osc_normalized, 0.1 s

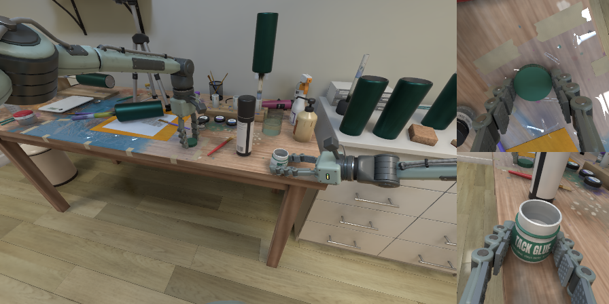R 569 -182 712, 54 77 -34, 82 -58 0, 49. L 717 108 713, 1 1 -100, -84 54 0, 47. Camera 155 -4 1068, 80 -4 -60, -5 -100 0

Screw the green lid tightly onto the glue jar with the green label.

[0.000, 0.000, 0.000, 0.000, 0.000, 0.000, 0.36, 0.000, 0.000, 0.000, 0.000, 0.000, 0.000, 0.36]
